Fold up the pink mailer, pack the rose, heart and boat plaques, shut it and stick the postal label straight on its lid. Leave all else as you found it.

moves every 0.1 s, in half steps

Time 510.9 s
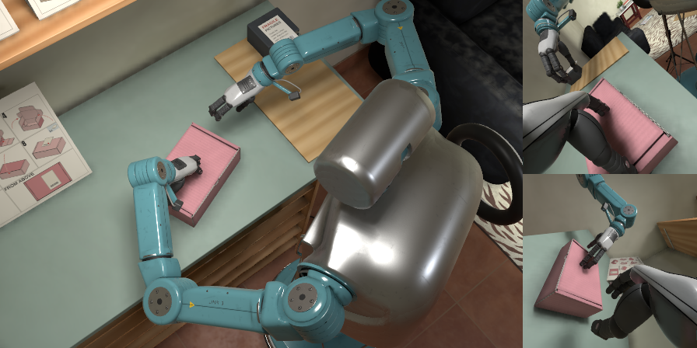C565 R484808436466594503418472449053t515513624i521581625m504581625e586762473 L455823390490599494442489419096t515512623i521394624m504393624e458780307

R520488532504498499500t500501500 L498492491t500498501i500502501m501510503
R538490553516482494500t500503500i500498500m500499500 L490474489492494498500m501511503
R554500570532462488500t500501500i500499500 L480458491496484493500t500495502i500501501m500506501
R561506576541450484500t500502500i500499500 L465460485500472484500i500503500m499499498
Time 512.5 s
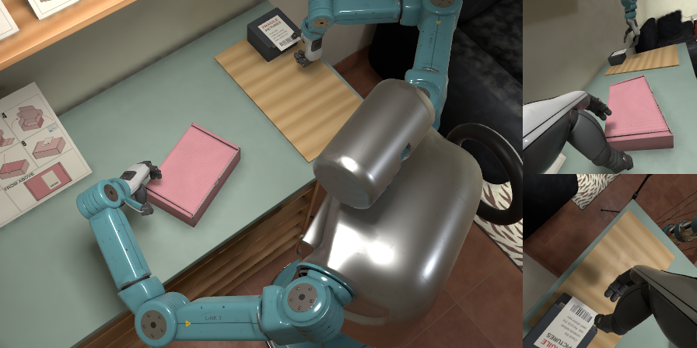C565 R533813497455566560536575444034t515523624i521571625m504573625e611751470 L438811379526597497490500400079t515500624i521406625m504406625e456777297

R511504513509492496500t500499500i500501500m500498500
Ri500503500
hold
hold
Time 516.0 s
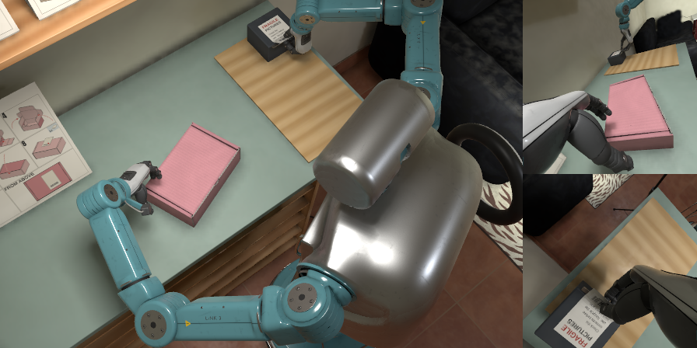C565 R526821509454565561539576448000t515541623i521552624m504552625e601754473 L438811379526597497490500400079t515500625i521406626m504406625e456777297

hold
hold
R503484495
R509464490
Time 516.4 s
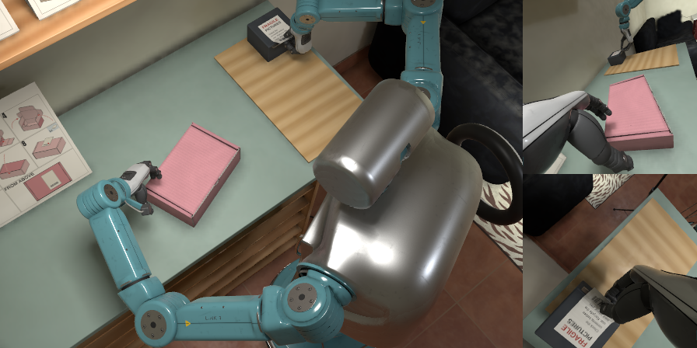C565 R526820509454564561539576449000t515541623i520552624m504552625e602754473 L438811380526597497490500400079t515500625i521406626m504406625e456777297

R509444488
R504430491
R496424484500498500500
R482428473
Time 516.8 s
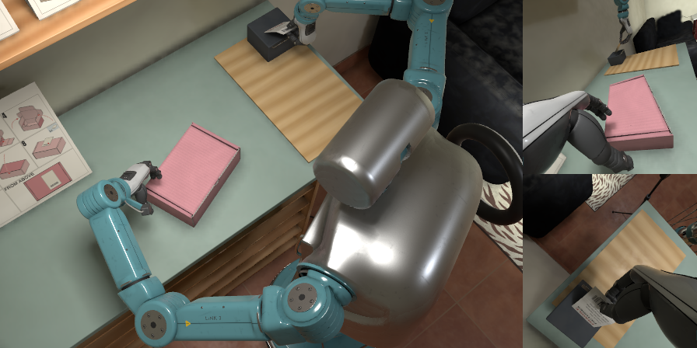C565 R527808506454564561539576449000t515542623i520552624m504551625e605750472 L438811379526597497490500400079t515500625i521406626m504406625e456777297

R463452451500494500500
R445480432500492500500
R438496422500490500500e448502509
R436502415500490500500e444502508
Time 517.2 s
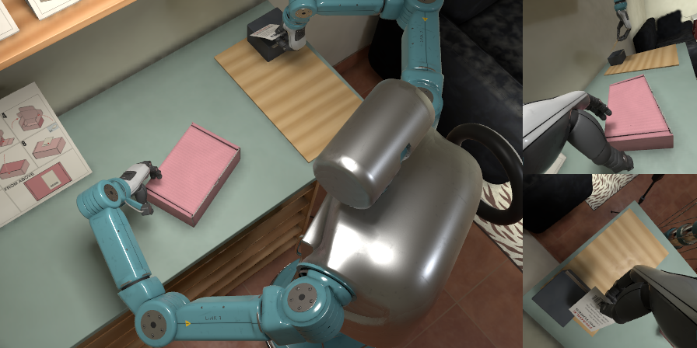C565 R517799492450564558542577451000t515542623i520552624m504551625e597750474 L438811380526597497490500400079t515500625i521406626m504406625e456777297

R435504410500490500500t501515494i500490496e436504506
R437504409500490500500e429504504
R439502410500488500500 Le497496497
R439500408498488499500
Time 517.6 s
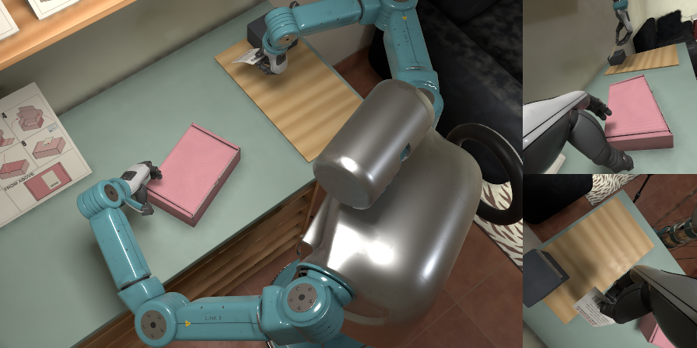C565 R503800472446564554546577455000t515542623i521552624m504551625e582751475 L438811380526597497490500401079t515500625i521406626m504406625e456777297

R442500406498490499500
R444502407500490500500
R442502406499488502500
R442504406499488502500
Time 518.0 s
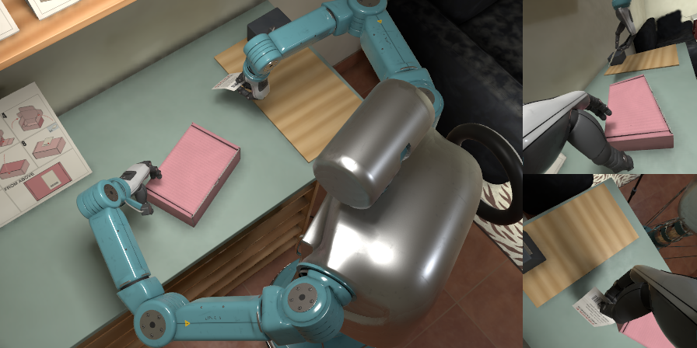C565 R490800452442564550549577459000t515542623i521552624m504551625e563752471 L438811380526597497490500400079t515500625i521406626m504406625e456776296

R444504407498490499500
R446506407498490499500
R444510407500488500500
R444512405499488502500
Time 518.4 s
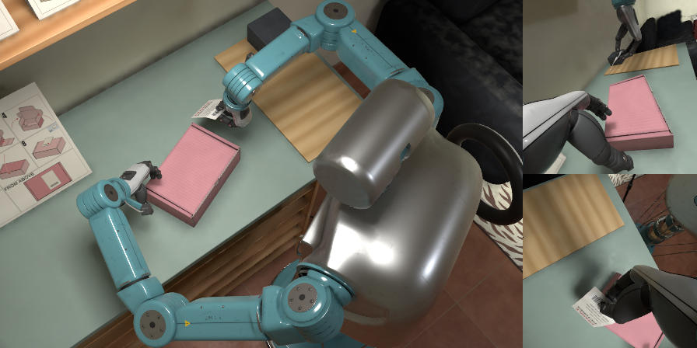C565 R478801431438565545553576462000t515542623i521552624m504551625e545754462 L438811380526597497490500401079t515500625i521406626m504406625e456776296

R444512405499490502500
R447512410500490500500t500515494m501493496
R456510424500490500500
R467508444499492502500e462498457
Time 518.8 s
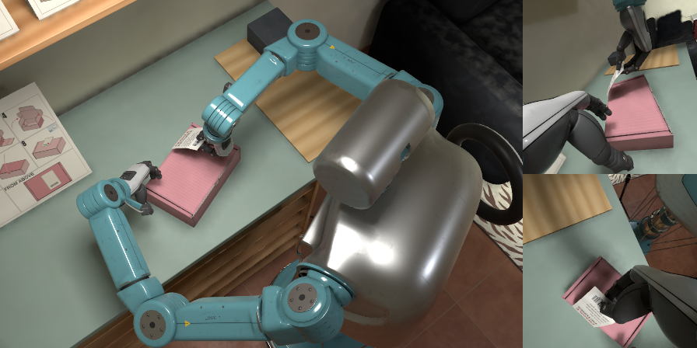C565 R467804411435565540555576466000t515542623i521552624m504551625e530756449 L438811379526597497490500400079t515500625i521406626m504406625e456776296

R483504471
R494500492
hold
hold
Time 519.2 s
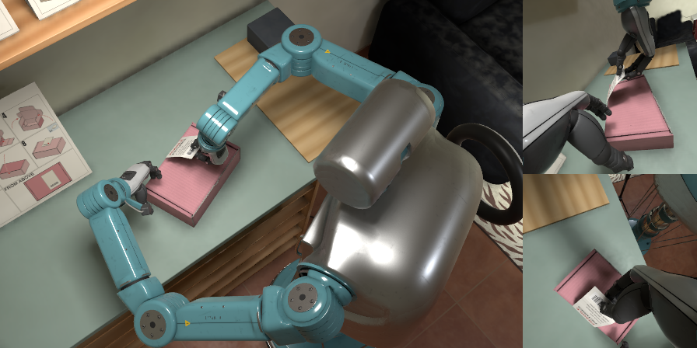C565 R464804408434564539555577467000t515542623i521552624m504551625e527755446 L438811380526597497490500400079t515500625i521406626m504406625e456776296

hold
hold
R503516497505500497500
R504532493508500494500
R507536489506500491500
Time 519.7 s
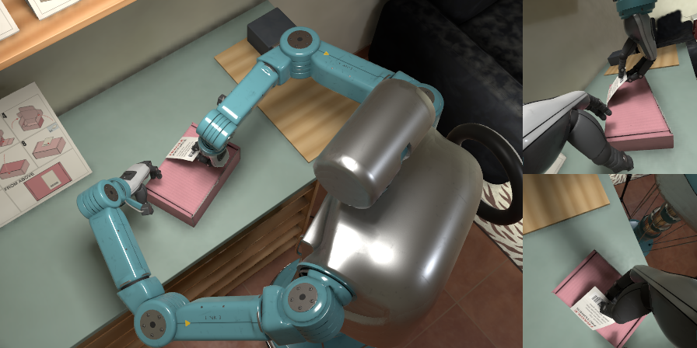C565 R465808407435564541557576469000t515542623i521552624m504551625e526757444 L438811380526597497490500400079t515500625i521406626m504406625e456776296

R511534490502500492500
R515532491498500491500
R515530491496500491500 L501502504t500498500i500501500m500502500
R513530491494500492500 L511506520500504500500m500501500
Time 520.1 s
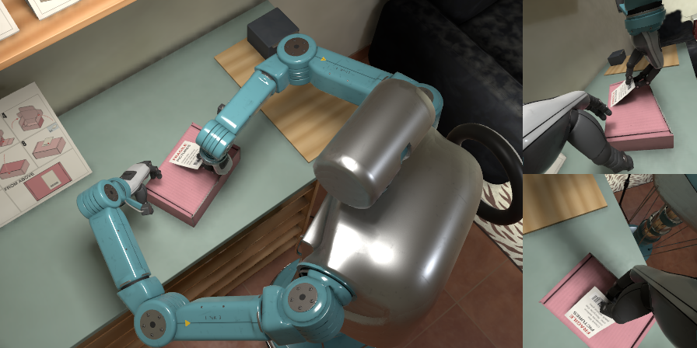C565 R467814405439568541561573469000t515542623i521552624m504551625e526760442 L438811380526597497490500400079t515500625i521406626m504406625e456776297

R508530494494500492500 L525510540500510500500t500491501i500505501m500504500
R506528500496500491500 L538514560500514500500t500497500i500503500m500505500
R505526497496500493500 L545518574500516500500t500495499i500505499m500505500
R502516499497500495500 L548520579500516500500t500495499i500508499m500505500
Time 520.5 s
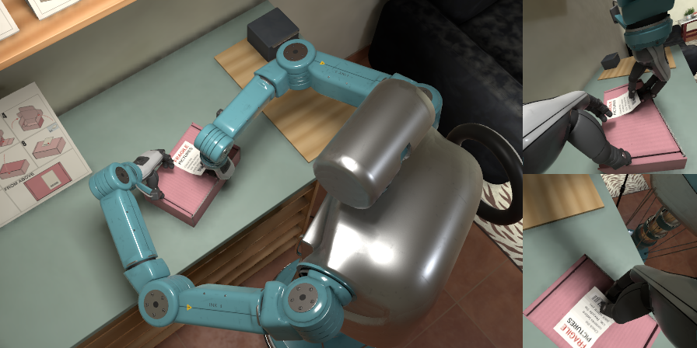C565 R469821404444573538566568467000t515542623i521552624m504551625e526764441 L444813389526596495482500402069t515494625i521410626m504411625e457777308

L548520579502516501500t500496500i500509500m500507500
L543522571502510501500t500496500i500505500m500505500
L538524562499504502500t500493500i500505500m500507500
L529524549t500496500i501505500
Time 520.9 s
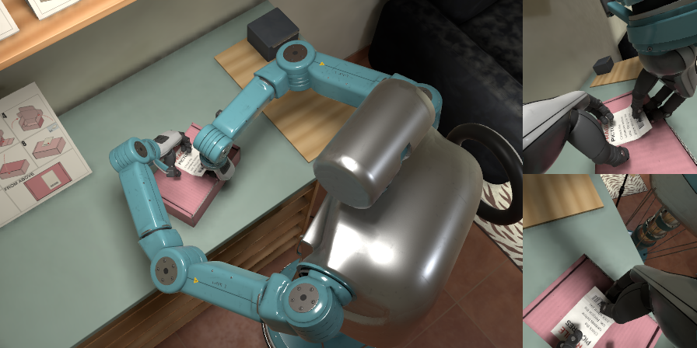C565 R469822404445574538567567466000t515542623i521552624m504551625e526764441 L455819407525596493473500404054t515488624i521419625m504418625e462777324

L520526534t500496500i501505500m500505500
L510530517t500496500i500505500m500505500
Rt500511496i500493497m500494497 L505528505i500504500m500505500
Rt500504499i500498499m500498499 L501520498t500496500
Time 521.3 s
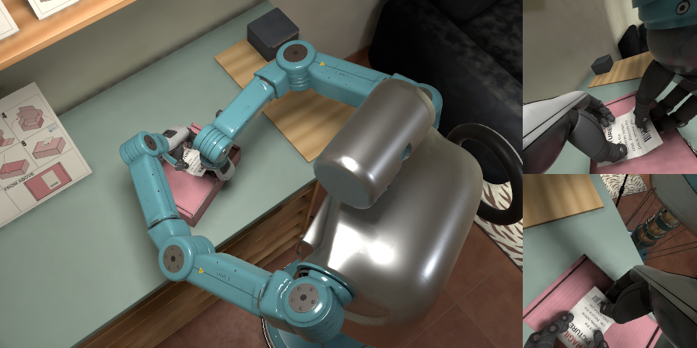C565 R469822404445574538566567466000t515541623i521552624m504551625e526764441 L458823412525597494473501404042t515483624i521426625m504426624e465778328

Rt500499500i500501500m500501500 L499518496498500499500i500502500m500499501
Rt500499500i500502500 Lt501489498i500507498m500502500
Rt500498500i500502500m500502500 Lt501480496i499512497m500505500
Rt500498500i500503500m500502500 Lt501480496i499511498m500507500
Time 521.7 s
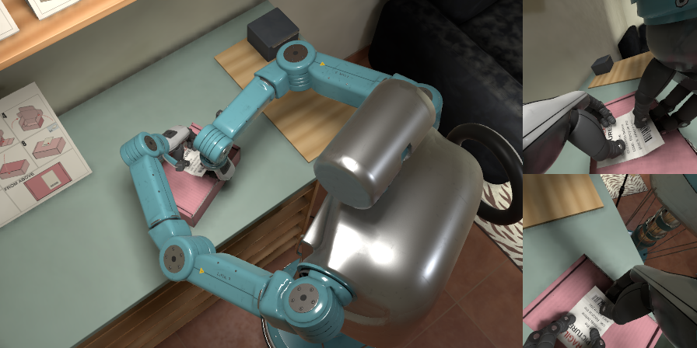C565 R470822404445574538566567466000t515540624i521554624m504553625e526764441 L458824413525597494472501404028t516473623i521434624m505427623e465779328

Rt500494500i500507500m500508500 Lt499506501i500494501m499500502
Rt500493501i500509501m500508500 Lm499499503
Ri500510501 Li501491502m499497503
Ri500508501m500503500 Lt499508501m499497503
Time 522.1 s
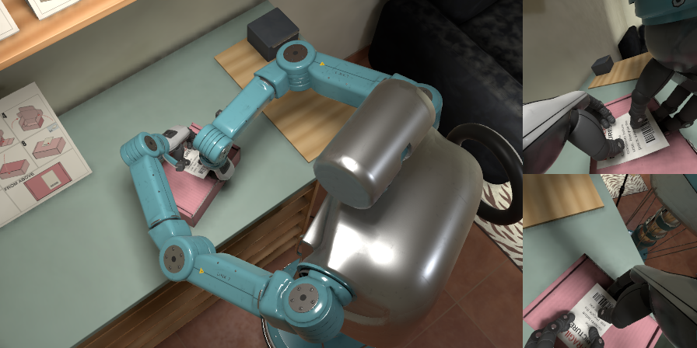C565 R469822404444574538566567466013t515533624i521562625m504561625e526764441 L458824413525597495472502404033t515476624i521428625m505429624e465779328

Rt500498500 Lt500506501m499497503
R500500500 L500500500500500500500t500505501m499496503
Ri500499500 Lm499496503
Ri500496500m501502500 Lt500500501
